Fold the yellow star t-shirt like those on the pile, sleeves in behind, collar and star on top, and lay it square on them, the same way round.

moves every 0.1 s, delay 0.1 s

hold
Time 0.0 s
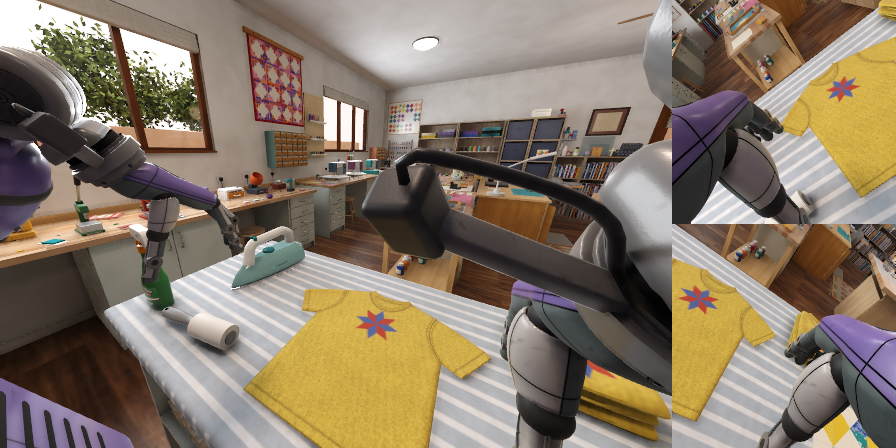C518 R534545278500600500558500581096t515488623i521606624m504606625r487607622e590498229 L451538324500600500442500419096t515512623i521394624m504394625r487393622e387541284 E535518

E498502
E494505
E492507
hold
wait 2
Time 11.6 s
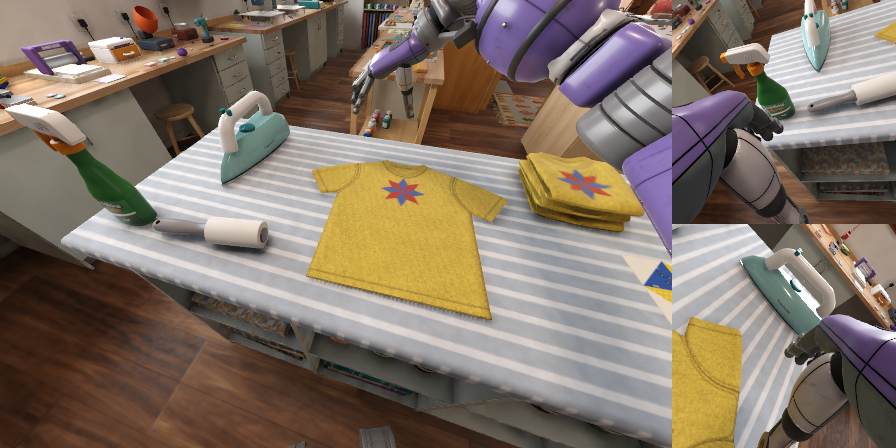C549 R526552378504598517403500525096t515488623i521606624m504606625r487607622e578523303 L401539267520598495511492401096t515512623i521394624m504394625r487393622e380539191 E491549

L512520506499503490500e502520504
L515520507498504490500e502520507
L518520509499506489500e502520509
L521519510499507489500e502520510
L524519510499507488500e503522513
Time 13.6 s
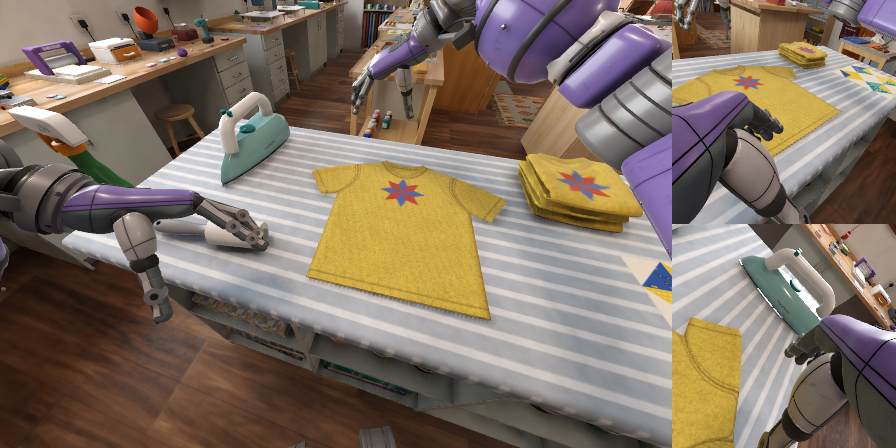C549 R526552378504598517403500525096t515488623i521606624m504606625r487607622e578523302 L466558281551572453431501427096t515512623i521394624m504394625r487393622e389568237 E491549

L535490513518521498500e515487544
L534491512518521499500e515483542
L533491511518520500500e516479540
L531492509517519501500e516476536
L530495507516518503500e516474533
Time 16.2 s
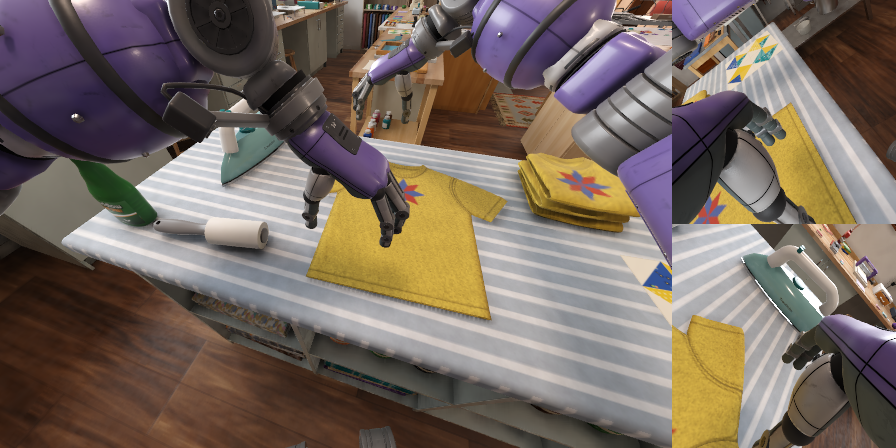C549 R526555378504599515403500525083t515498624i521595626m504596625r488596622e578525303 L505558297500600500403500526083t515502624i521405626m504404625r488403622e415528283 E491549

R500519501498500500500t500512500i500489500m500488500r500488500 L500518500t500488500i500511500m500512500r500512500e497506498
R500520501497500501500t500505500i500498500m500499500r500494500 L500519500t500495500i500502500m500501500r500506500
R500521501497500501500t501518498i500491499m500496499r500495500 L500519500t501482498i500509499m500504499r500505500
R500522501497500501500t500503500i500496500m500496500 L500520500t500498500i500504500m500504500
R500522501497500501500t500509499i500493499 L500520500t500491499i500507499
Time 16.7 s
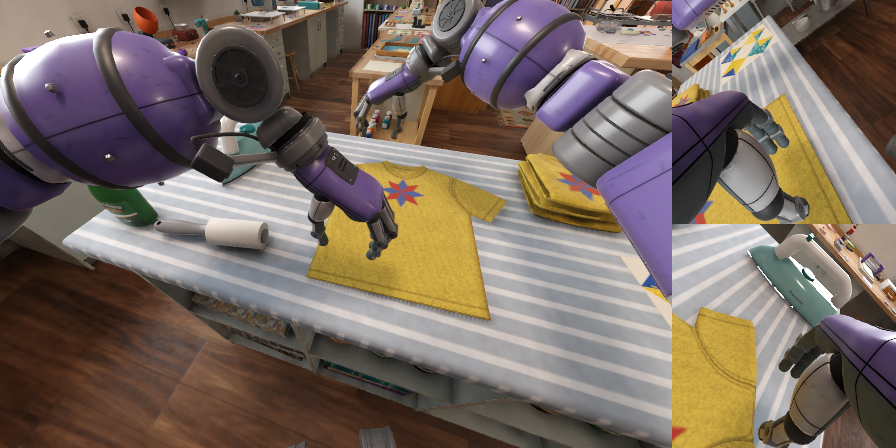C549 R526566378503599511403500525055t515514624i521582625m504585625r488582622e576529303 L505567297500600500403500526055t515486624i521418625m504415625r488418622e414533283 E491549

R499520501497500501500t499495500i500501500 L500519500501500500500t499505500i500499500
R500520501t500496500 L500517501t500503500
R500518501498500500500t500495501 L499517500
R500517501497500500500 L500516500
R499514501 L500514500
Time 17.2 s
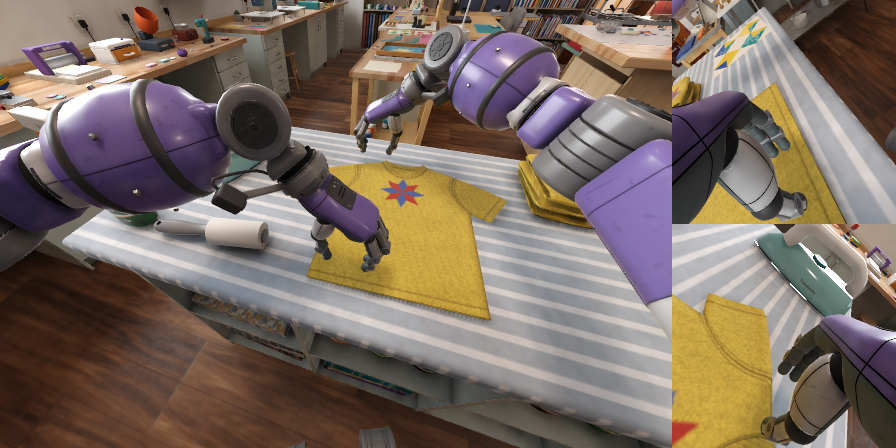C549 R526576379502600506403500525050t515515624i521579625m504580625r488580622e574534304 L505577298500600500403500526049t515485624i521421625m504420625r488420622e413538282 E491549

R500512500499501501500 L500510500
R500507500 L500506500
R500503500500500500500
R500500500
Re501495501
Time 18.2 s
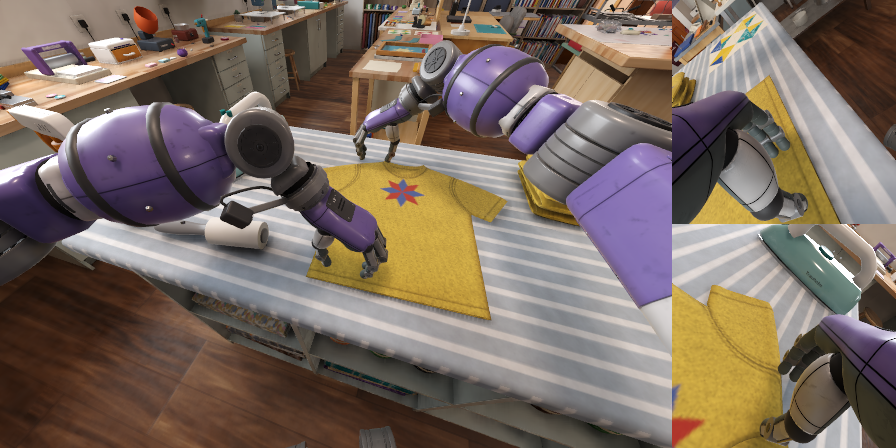C549 R526581379501600504403500526050t515514625i521579625m504580625r488580622e572535304 L505581297500600500403500526050t515485624i521421625m504420625r488420622e413541281 E491549

R499508497 L500508499
R499510496 L499510499
R500510497 L499509499
R500506499 L500506500
R500505499 L500505500
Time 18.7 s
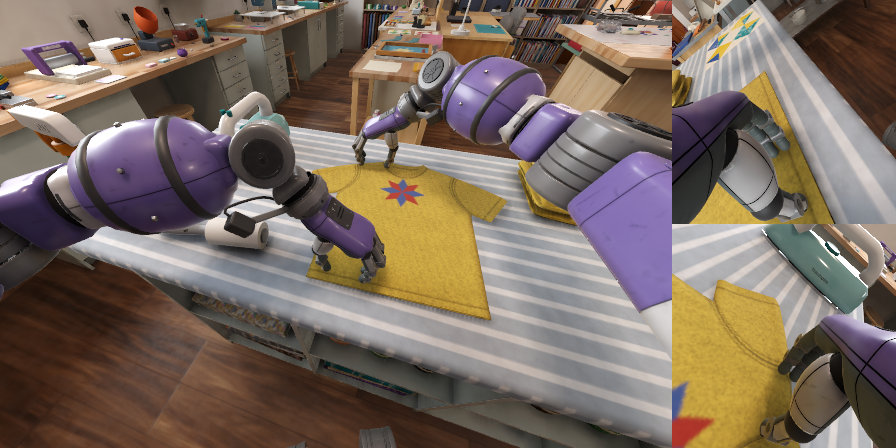C549 R526585377501600504403500526050t515514625i521579625m504580625r488580622e574537304 L504585297500600500403500526050t515485624i521421625m504420625r488420622e413543281 E491549

R500504500 L500504500
R500504500 L500504500
R499503500 L500503500
R500504500 L500503500
R500504500 L500504500
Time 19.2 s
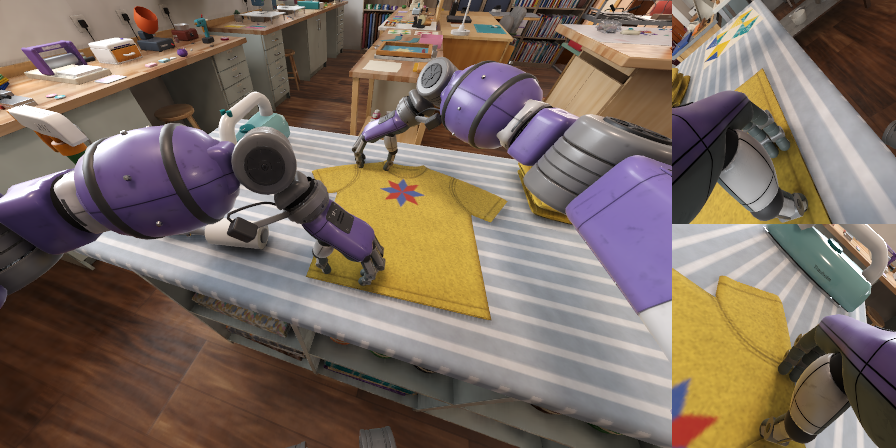C549 R526586377501600504403500526051t515514625i521579625m504580625r488580622e574539304 L504586297500600500403500526050t515485624i521421625m504421625r488420622e413544281 E491549

R500505500
hold
Lt500500501
R500504500 Li500499501
Ri500501501
Rt500501500
Lt500501500
Rt501502499 Li500498500
R501504501499500500500
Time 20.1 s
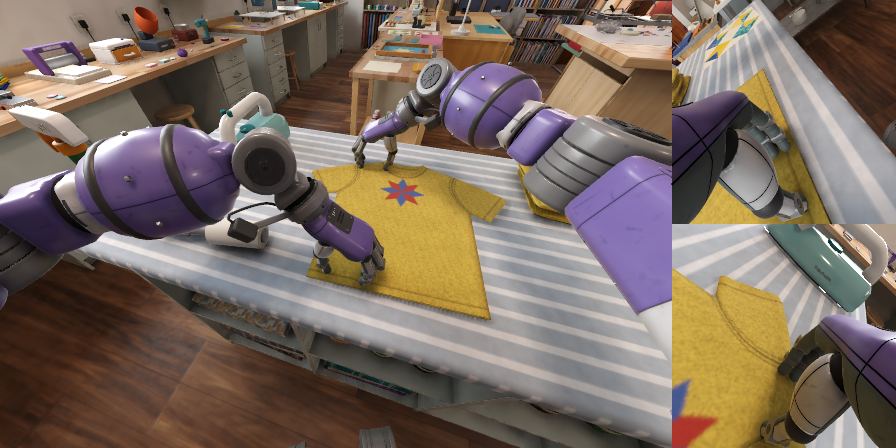C549 R526587378501600504403500526051t515513625i521579626m504580625r488580622e574539304 L505587297501600501403500526050t515485625i521422626m504421625r488420622e413544281 E491549

Lm500499501
Ri501502500
R500504500t500502501i500499500m500498500r500498500 Lt500498500i500501500m500501501r500502500
Rt500507500i500495499r500493500 Lt500493499i500504499m500502499r500507500
Rt501515498i500491498m500496499 Lt501485498i500509499m500504499
Rt501520497i500488498m500495499r500495500 L499503500t501481497i500511499m500505499r500506500
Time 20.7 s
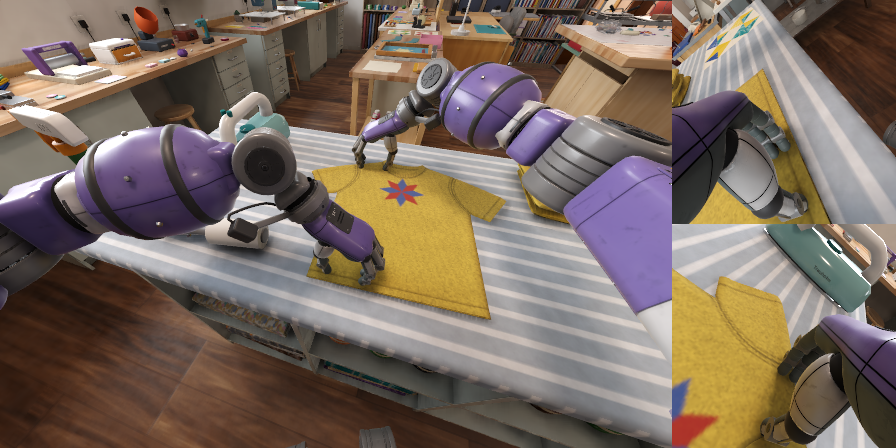C549 R526587378500600504403499526049t515515624i521578626m504579625r488579622e574539304 L505587297501600501403501526049t515485625i521422626m504422626r488421622e413544281 E491549

Rt501518497i500489499m500494499r500496500 Lt501483497i500510499m500506500r500504500
Rt501509499m500495500r500495500 Lt501491498i500507499m500506500r500505500
Rt500501500i500497500m500496500r500494500 Lt500499500r500506500
R501503500t499497501m500497500r500494500 L500503501t500504501i500502500m500503500r500506500
R501504500t499495502i500500501r500495500 Lt499505502i500500501
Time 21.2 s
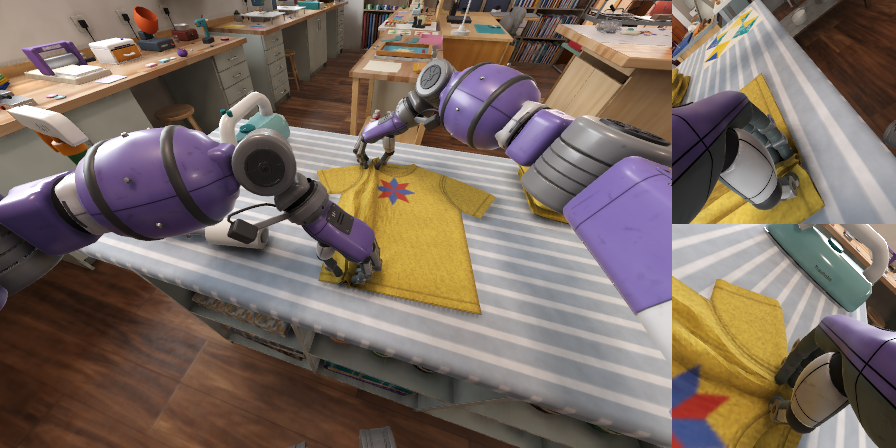C549 R526587377501600503403500526018t516535622i521565624m504570624r488569622e573539304 L505587297501600500403501526018t516465621i521434624m504430624r488431622e413544281 E491549

Rt499495502i500501501m500499501 L499503501t499505502m500501501r500503500
Rt500495502r500498500
Ri500501501m500499501r500498500 L499504501r500502500
Rt500496501m500499500 Lm500501500
Rt500494501i500503501m500501500r500502500 Lt500504501i500498501m500499501r500498500
Rt500491501i500506501m500503500r500507500 L499503501t500507501i500494501m500497501r500493500
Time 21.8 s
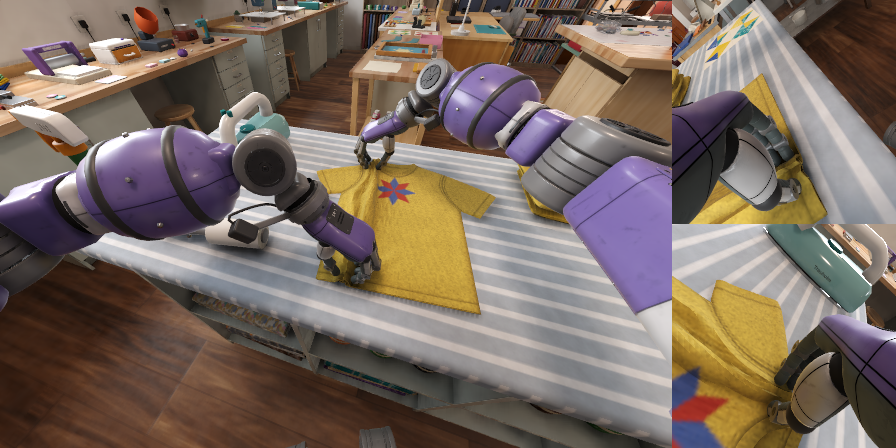C549 R525587378501600504403500526020t515531623i521564625m504568625r488563622e574539304 L505587297501600501403501526022t515470624i521435625m504432625r488437622e413544281 E491549

Rt500490501i500508501m500505500r500510500 Lt500509501i500492501m500495501r500490500
Rt500491501i501509501r500508500 Lt500508500m500495500
Rt500492501i501508500 Lt500507500i500493500m500495500
R502504501t500492501i501507500 Lt500506500i500494500m500496500
Ri500506500 Li500494501m500497501
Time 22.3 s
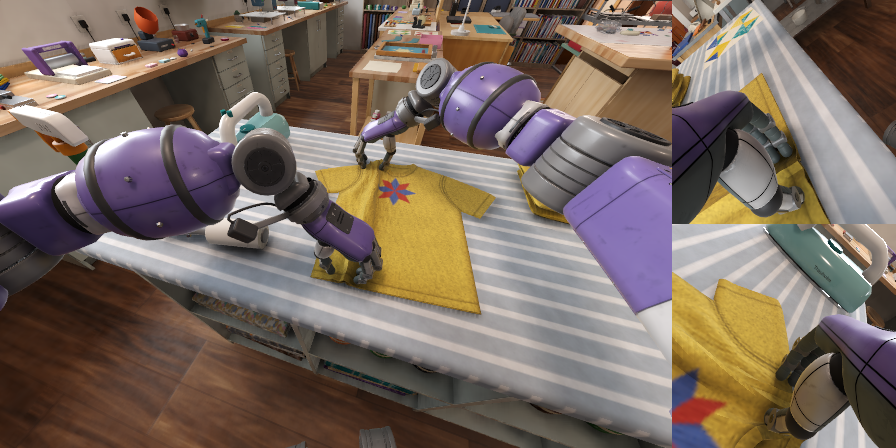C549 R526587378501600504403500526034t515523624i521572625m504573625r488573622e574539304 L505587297501600501403501526036t515479624i521429625m504428625r488427622e413544281 E491549

Rt500497501i500500501m500498500r500498500 Lt500500501i500499501m500501501r500502500
Rt500507499i500497500r500495500 L500503500t501489499i500504500m500502500r500504500
Rt501518497i500490499m500495499 Lt502475494i500512497m500506498r500504500
Rt502527492i499485497m500493498 Lt503466488i500518495m500509497r500504500
R501504500t503525491i499485496m500492497r500497500 Lt502477492m500508498r500504500
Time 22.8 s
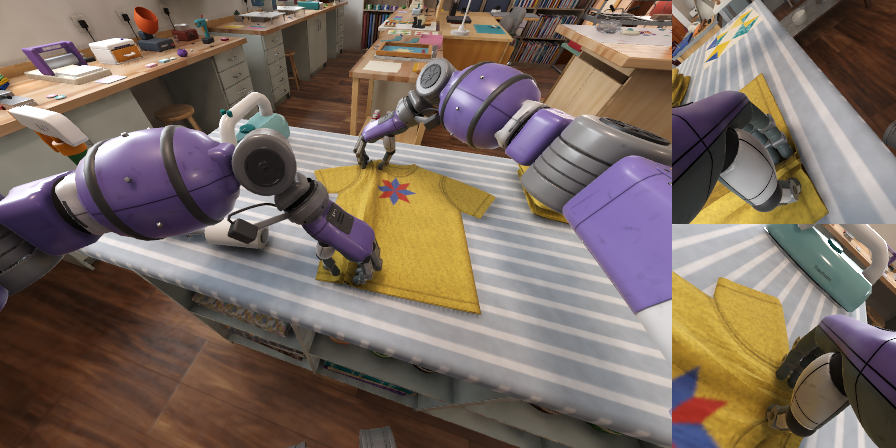C549 R526587378501600503403500526022t516532623i521569625m504570625r488569622e573539304 L505587297501600500403501526016t516464621i521435624m504431624r488431622e413544281 E491549

Rt501513496i500491498m500494499r500496500 Lt501493498i500506499m500505500r500505500
Rt500500501i500497500m500498500r500495500 L500502500t500502502i500503500m500502501r500504500
R501503500t499496503i500499501m500500501 L500503500t500505503i500502501m500501501r500504500
R501504500t499494503i500500501m500500501r500497500 Lt500507503i500500501m500500501r500504500
Rt499494503i500501501r500497500 Lt500506503
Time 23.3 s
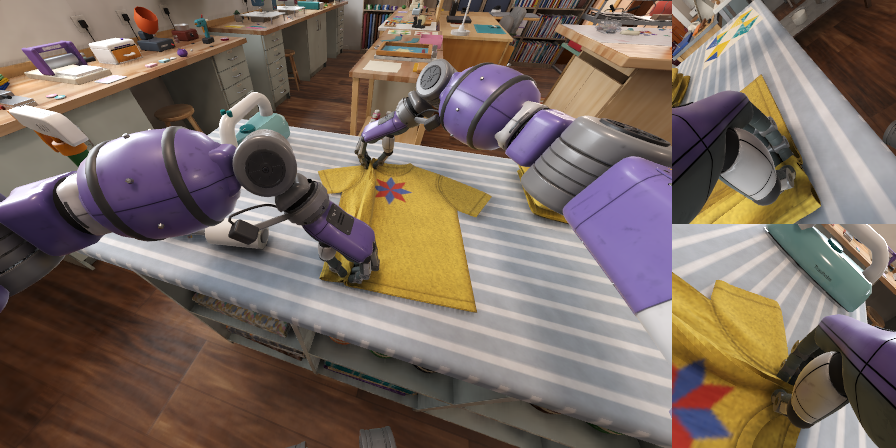C549 R526587378500600504403500526006t516542621i521562624m504564624r488563622e573539304 L505587297501600501403501526005t516458620i521440623m504437623r488437622e413545281 E491549

Rm500499501 Lt500505502i500498501r500502500
Rt500495501i500502501m500500501r500500499 Lt500505502i500497501m500499501r500499500
Rt499491501i501504501m500502500r500504500 Lt499508502i500495502m500497502r500496500
Rt499489502i501505501m500503500r500506500 Lt499510502i500493502m500496502r500494500
Rt499489502i501506501 Lt499510502r500495500
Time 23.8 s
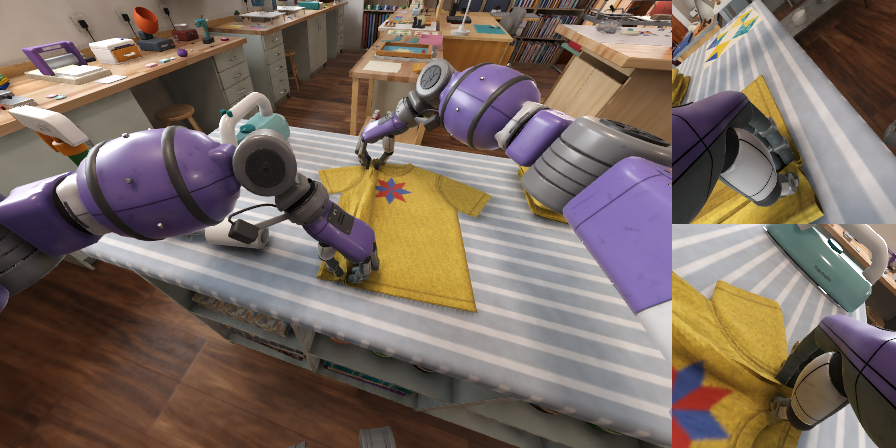C549 R526587378500600504403499526013t515535623i521562624m504565625r488563621e574539304 L505587297501600501403501526013t515465623i521439624m504437624r488437622e413545281 E491549

Rt500490502i500506502r500503500 Lt500509501i500493501m500496501
Rt500491502i500505502 L499503501t500508501i501493501m500496501
R501504501t500491501i500505501 Lt501507501i501493501m500496501
Rt500497501i500501500m500498500r500498500 Lt501501501i500498501m500500501r500502500
Rt501506499i500497499m500499500r500494500 Lt501491499i500503500m500502500r500505500
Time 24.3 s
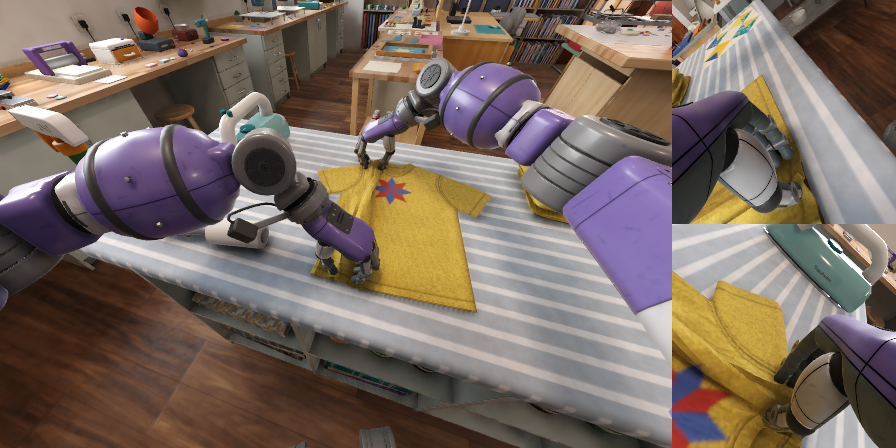C549 R526587378501600504403500526025t515527624i521566625m504567625r488567622e573539304 L505587297501600501403500526026t515474624i521433625m504433625r488433622e413544281 E491549

R502504500t501516496i500492498m500497499r500494500 Lt502479494i499510497m500505498
Rt503525492i499486496m500495498 Lt503470489i499516495m500509497r500504500
Rt503527489i499485495m500493497 Lt503476490i499514496r500503500
Rt503523489i499486495m500493497r500498500 Li500511497m500506499
R501503501t503519491i500487495m500494498 L500502500t502487494i500510497r500502500
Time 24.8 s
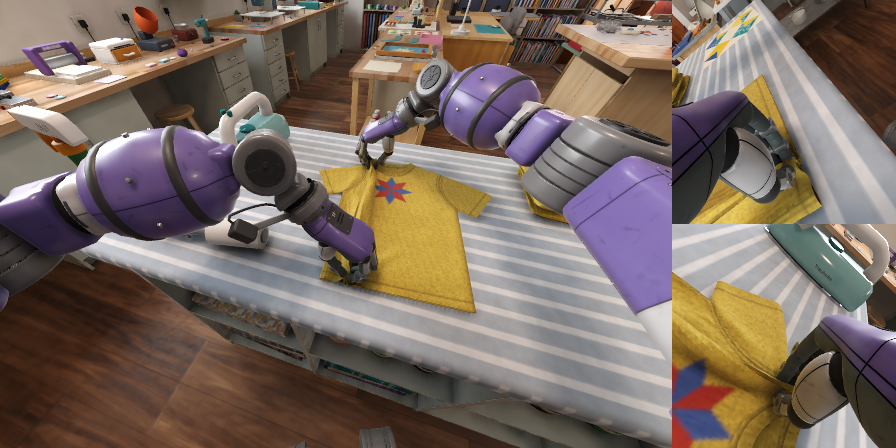C549 R526587377501600503403500526003t516542620i520559623m504562623r488561622e573539304 L505587297501600500403500526002t516456620i520441624m504440623r488439622e413544281 E491549

Rt502516493i500488496m500495499r500498500 Lt501490496i500508497r500503500
R500504501t502512495i500490497m500496499r500498500 L500503500t501495499i500506499m500503500r500503500
R500504500t501507498i500493499m500497500r500498500 Lt500499500i500503499m500502500
Rr500498500 Lr500502500
Rt501509497i500493498r500498500 L499504500t500498500i500503500
Rt501513495i499491497m501496498r500498500 Lt501496499i500504500m500502500
Rt502521491i499487495m501493498 L499503500t502485494i500509497m500505498
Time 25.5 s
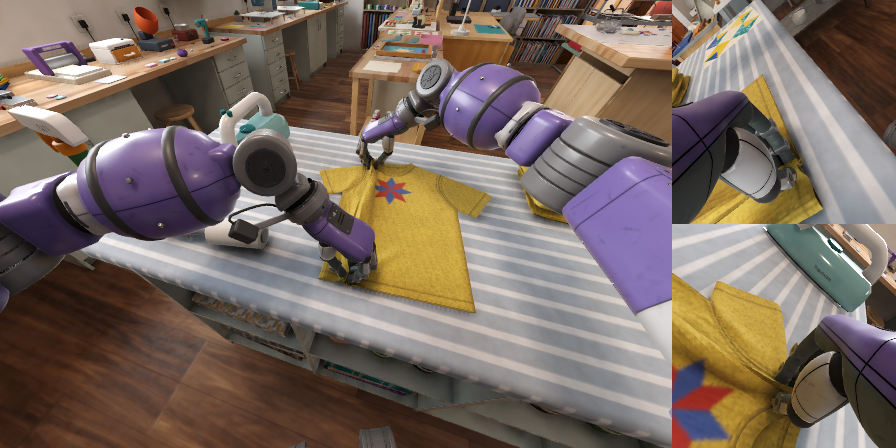C549 R526587378500600504403499526004t516541622i521558624m504561624r488558622e573539304 L505587297501600501403501526003t515459622i521442624m504441624r488444622e413545281 E491549

R501504500t503525487i499483493m500492497 Lt504474487i499516494m501509497r500501500
Rt504531483i499480491m500490496 Lt505469482i499519491m501510495
Rt505532482i499479490m500490495 Lt505469482i499520491m501510496r500501500
Ri500478490m501490495r500498500 L499503501t505468481i499521490m500511495r500501500
Rt505532481i500477490m501489495 Lr500502500
Lt505467481i498522490m500511495
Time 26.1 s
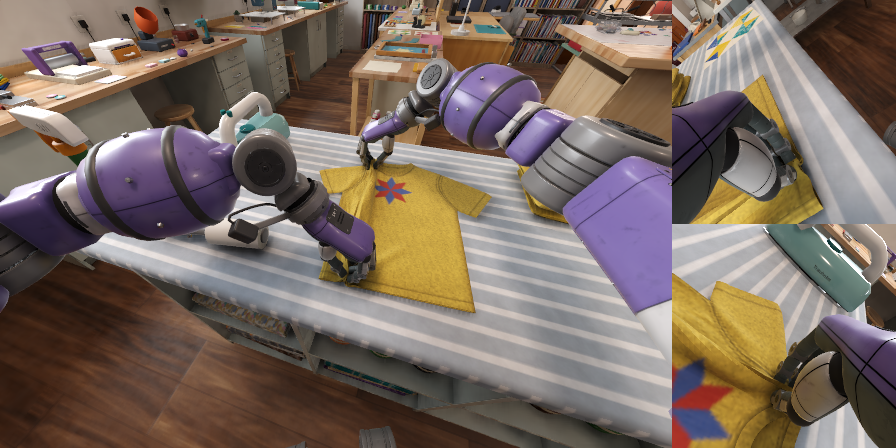C549 R526587378500600504403499526002t516542622i522558625m504560624r487556622e573539304 L505587297501600501403501526000t517457622i522442624m504443624r488445622e413544281 E491549

Rr500498499
Rt505533481m500489495 Lr500501500
Ri501476489 Lt504467480m501511495
Li498523489
R501504501m501488495r500498500
Lr500501500
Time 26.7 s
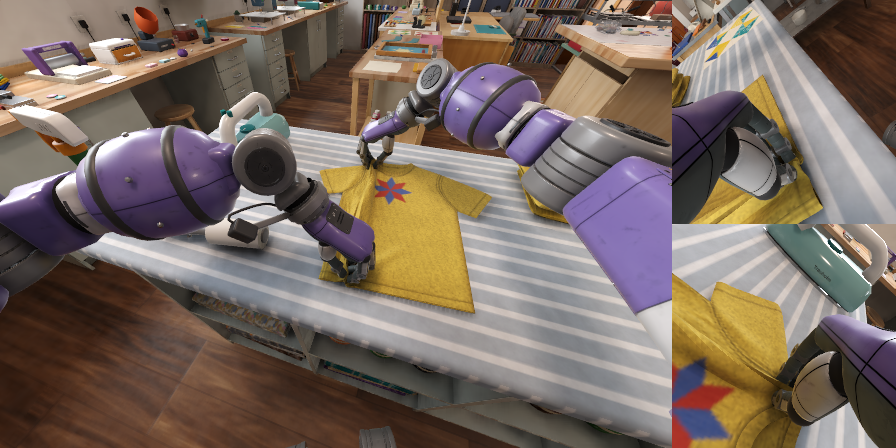C549 R526587378500600504403499526002t516542622i520559625m503559624r487555622e574539304 L505587297501600500403501526000t516457622i521442625m504445624r488447622e413544281 E491549

L500503500500499501500
hold
hold
hold
R501498500 L500497501
R501492500 L500490501500501501500
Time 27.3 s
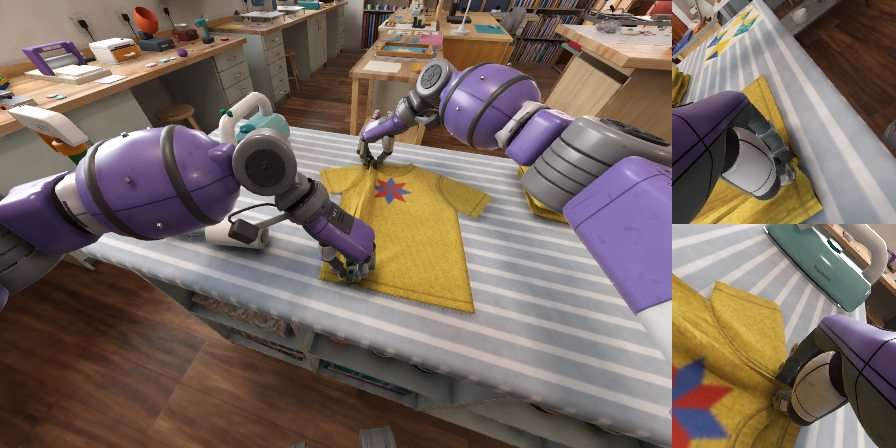C549 R526587378500600504403499526002t516542622i521559625m504559625r487555622e573539304 L505587297500600500403500525000t515457622i519442624m504445624r488448622e413544281 E491549

R501485500i498475489 L500483501
R501481500 L500479500
R500479500t504534480 L500478499499500499500
R500477500t504534480i497475488m501488494r500498499 L500477500
R500477500 L499477500499500498500
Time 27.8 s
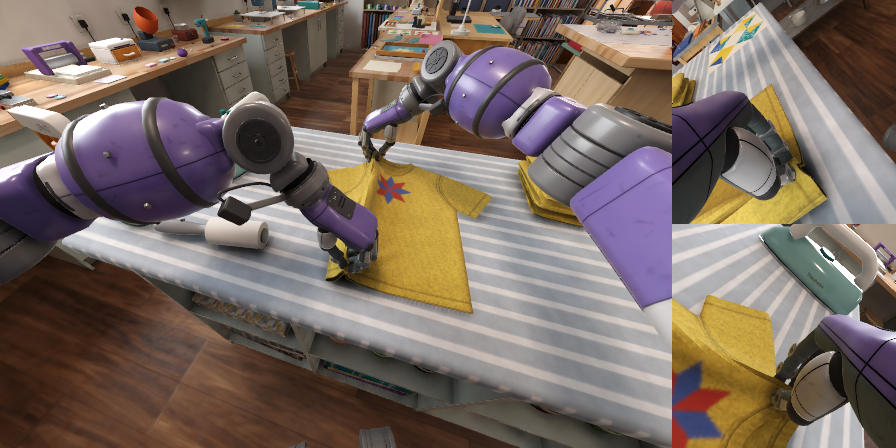C549 R526579378501600503403500526001t517542622i523558626m504559625r487554622e574536304 L505578297500600500403500526000t515456622i519442625m504445624r488448622e414540282 E491549

R500476500501500501500 L500476500499500498500
R500476500 L499476500499500497500e496489499
R500476500502500502500 L499476500499500496500e497490499
R500477500502500502500 L499477501499500495500e496493498
R500480499502500502500 L500480500498500495500e498497499
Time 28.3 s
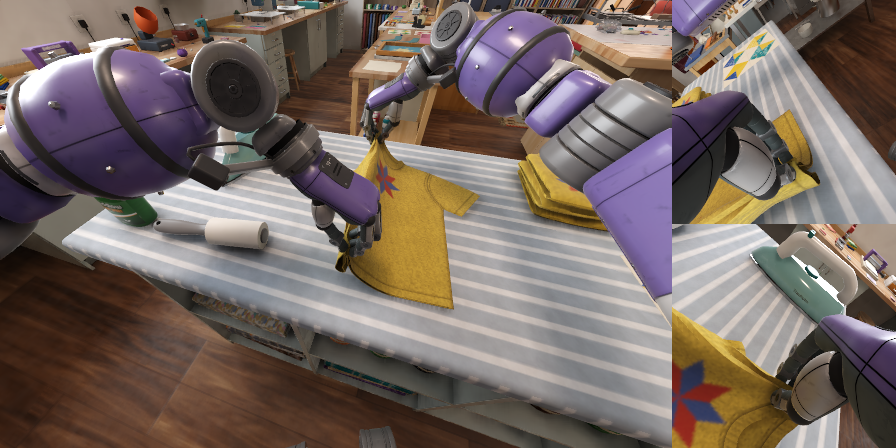C549 R526567378499600505403498526001t516542622i521559626m504559625r487554622e575530304 L504566297505600499404505526000t515456622i519442625m504445624r488448622e413535282 E491549

R501481500502500502500 L499483500498500495500e496498498
R501483500503500502500i498474488 L499484500498500494500
R500486500502500502500 L499487501499500495500
R500488499502500502500 L499490501499500495500i501524489
R500493500 L500495500
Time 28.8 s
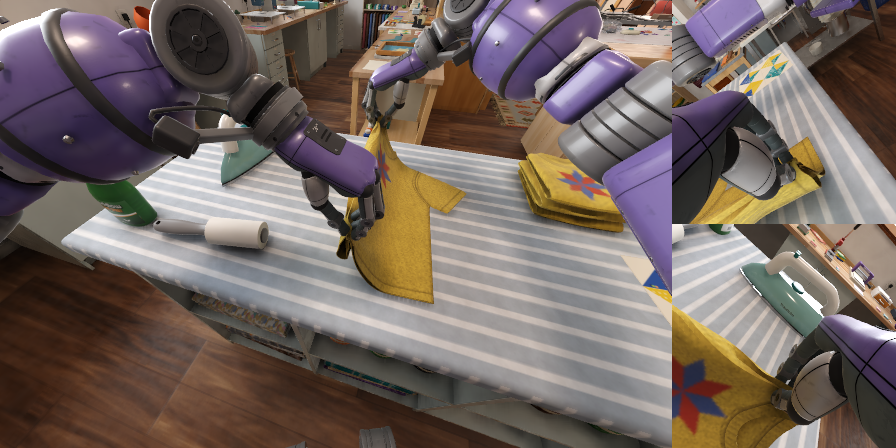C549 R526558377496599509404494526001t516542622i521559626m504559625r487554622e577527303 L504557297514599496404515526000t515456622i519442625m504445624r488448622e411534281 E491549

R500498500501500501500 L500498500
R500500500
hold
hold
hold
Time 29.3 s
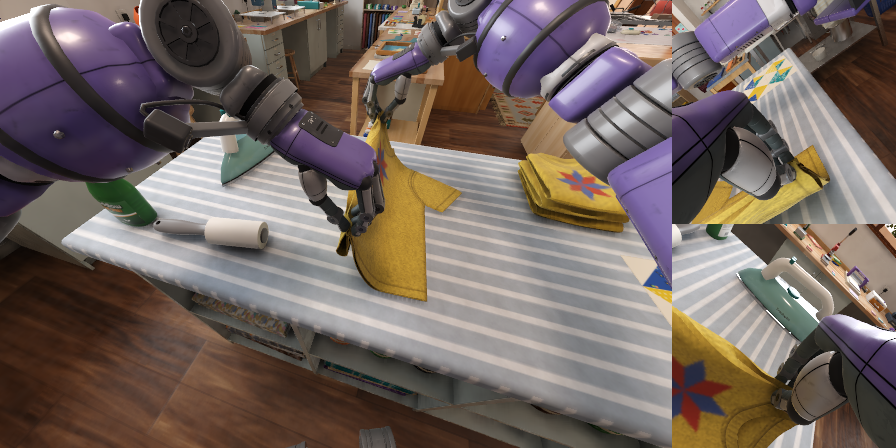C549 R526556377494599511404492525001t516542622i521559626m504559625r487554622e578527303 L504555297516599495405517526000t516456622i520442625m504445624r488448622e410535280 E491549

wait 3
R500494500 L500494500
R500488500501500501500e501493499 L500488500500500499500
R500482500502500503500e503489499 L500482500500500498500
R501480500502500503500e502491499 L500480500499500498500
R501477500502501503500e502491499 L500477500499500498500
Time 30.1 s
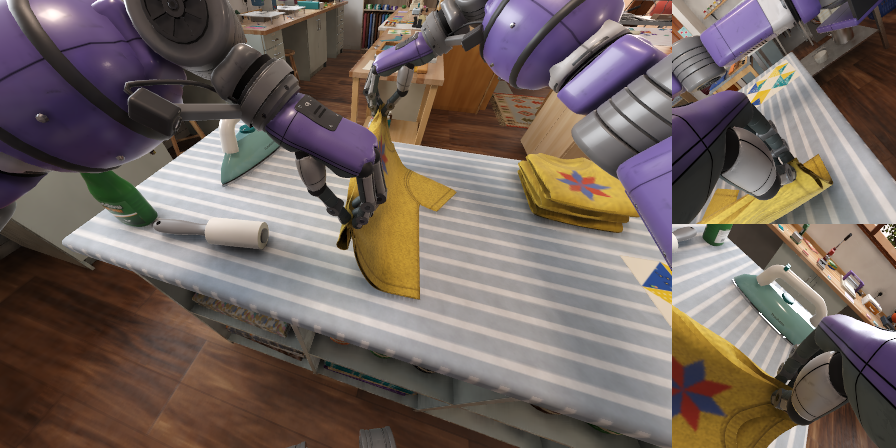C549 R526551378492599512404489525001t516543622i521559626m504559625r487554622e578525302 L504550297518598495405519526000t516456622i520442625m504445624r488448622e411533281 E491549

R500476499502501503500 L500476500499500497500
R500474499502500504500 L499474500500500497500
R500473499502500504500 L499473500500500497500
R500472500503500504500 L500471500499500497500
R500471500503501504500 L500471500499500497500e504486502
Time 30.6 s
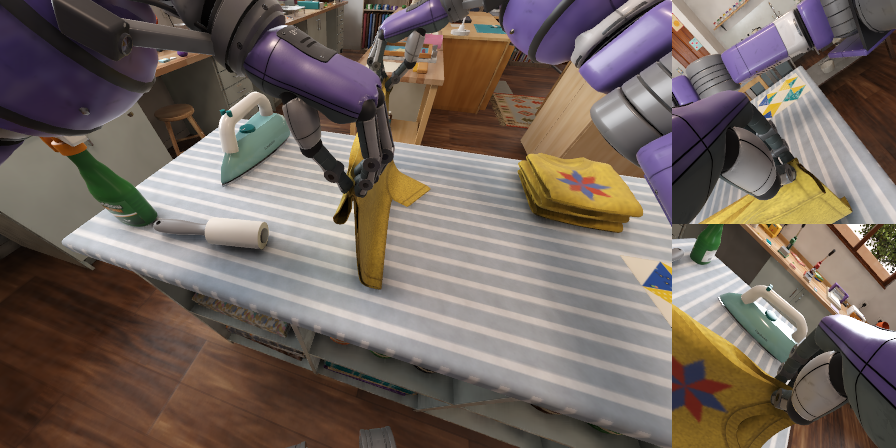C549 R526537377486598516405482525001t516543622i521559626m504559625r487553622e579520302 L504537297523597494406524525000t516456622i520442625m504444624r488448622e411529281 E491549

R501472500502500504500 L500471500499500497500t505467480e503484501
R501471500502500504500 L500472500499500497500
R500471500503500504500 L499472500499500497500
R500472500503501504500 L499472500499500497500
R500474500502501503500 L500474500
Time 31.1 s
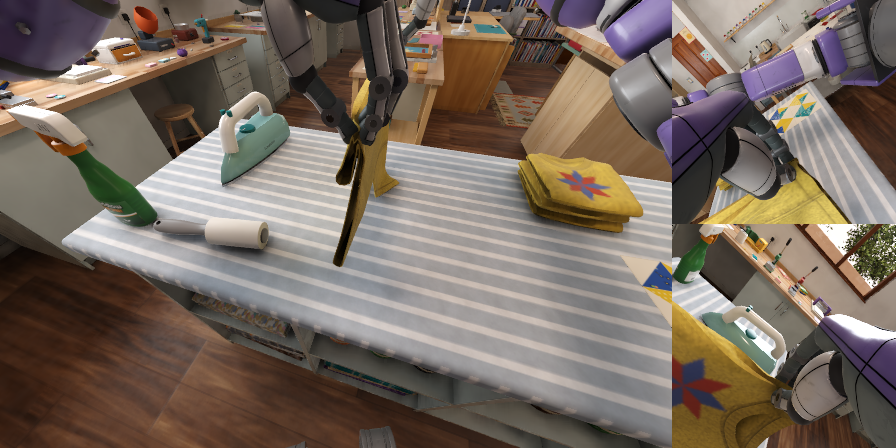C549 R526523377479596521407474525001t516543622i521559626m504559625r487553622e578515301 L504522297528596492408529525000t516456622i520441625m504444624r488448622e413522282 E491549

R500474500502500503500 L501474500499500498500
R500477500502500503500 L500477500499500498500
R501479500502500503500 L499479500500500497500
R500482499502500503500 L500482500500500498500e502490499
R500484499 L500485500500500498500e502489499
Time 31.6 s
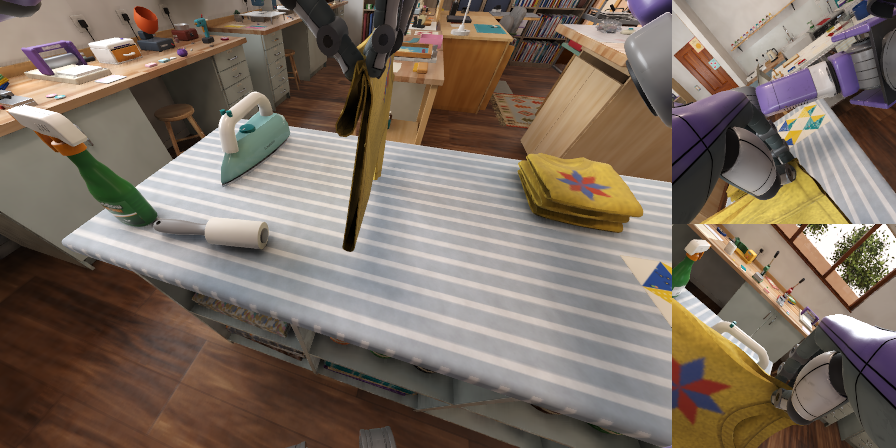C549 R526510377474593524408468524001t516543622i521559626m504559625r487553622e575509301 L504510297532594491409533525000t516456622i520441625m504444624r488448622e416517283 E491549

R501491500501501501500 L500491500e500495499
hold
hold
hold
hold
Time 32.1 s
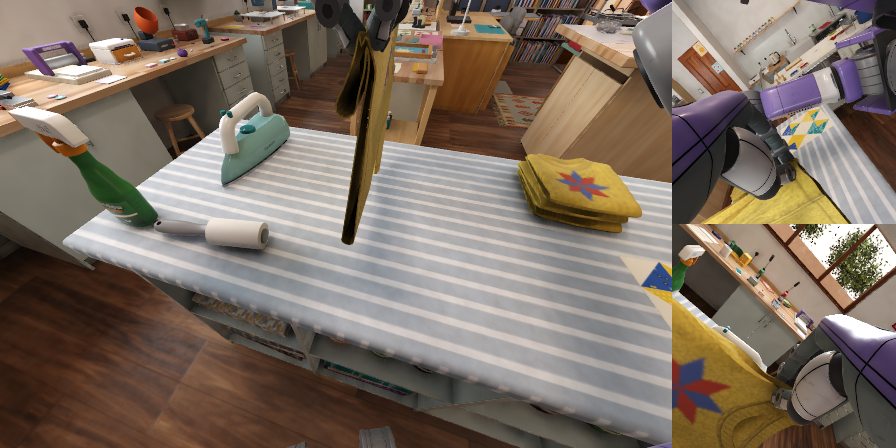C549 R526508378473593525409466524001t516543622i521559626m504559625r487553622e574508301 L505507297533594491409534525000t516456622i520441625m504444624r488448622e416515283 E491549

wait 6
R500501500
R500504500 L501504500
R501509500 L501509500
R502512500499500499500 L502512499
R503512499499500498500 L503512499
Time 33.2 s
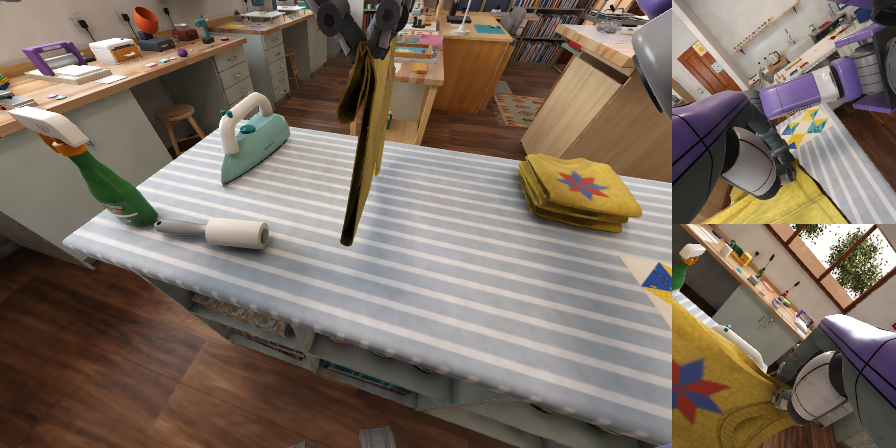C549 R526509377473593525409467524001t516543622i521559626m504559625r487553622e575509301 L505509297533594491409534525000t516456622i520441625m504444624r488448622e416516283 E491549

R504512498 L505512498
R506512498500500498500 L506512498
R509511498499500498500 L509511498
R512510498499500497500e508501497 L512510497
R515510497499500497500e511501495 L515510496
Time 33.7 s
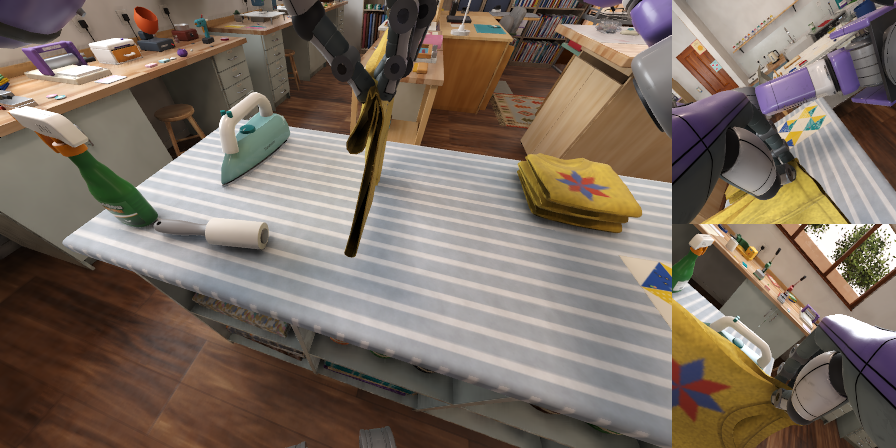C549 R528515377475594525408469524001t516543622i521559626m504559625r487553622e579513300 L507515297533594491409534525000t516456622i520441625m504444624r488448622e416519283 E491549

R517509495499500497500 L518510495
R518510495499500497500 L519511495
R518512495499500497500 L518512495
R517513496499500497500 L517513495e506500503
R518514496499500497500 L517514495e506501503
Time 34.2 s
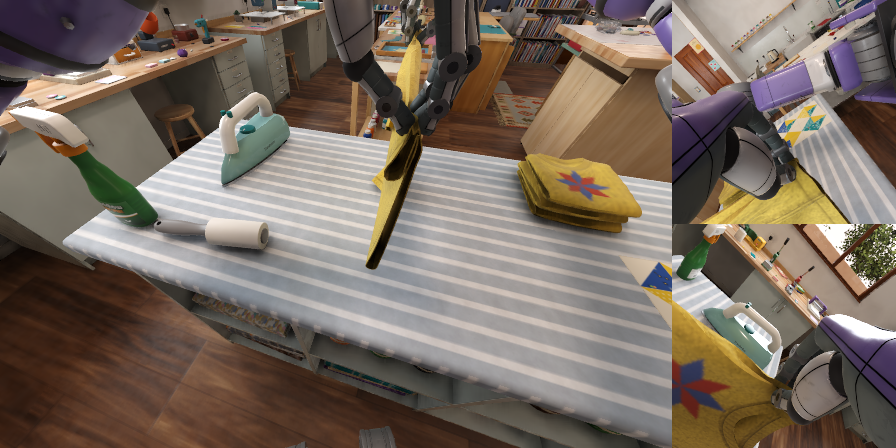C549 R537521374481595523406475525001t516543622i521559626m504559625r487553622e585514298 L516521294533594491409534525000t516456622i520441625m504444624r488448622e420521286 E491549

R517515495498499497500 L517514495
R517515495498499497500 L517515495
R516516496497500497500 L517517495
R517517496497500497500 L517517496
R517517496498500497500 L517517496
